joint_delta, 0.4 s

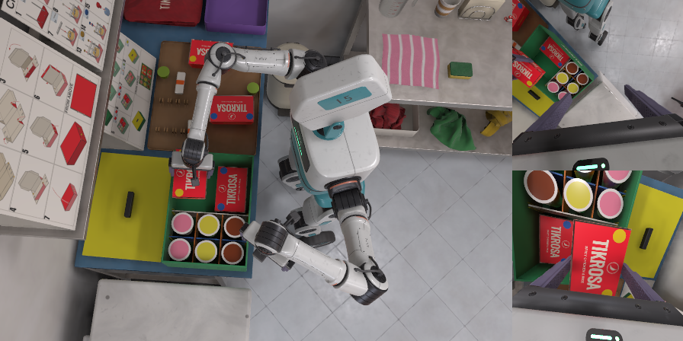R joints 108 11 -104 81 -78 82 -8, 513 -22 226, 13 -3 -99, 96 -24 14, 114. L joints 165 52 -126 93 -47 115 -103, 337 330 494, 0 0 -100, -64 77 0, 128. Torso joints 396. Base. Camera 435 482 1836, -9 -28 -96, -98 22 3

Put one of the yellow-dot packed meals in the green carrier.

R495489497486499499517494 L500501500500500500500500 B500500500
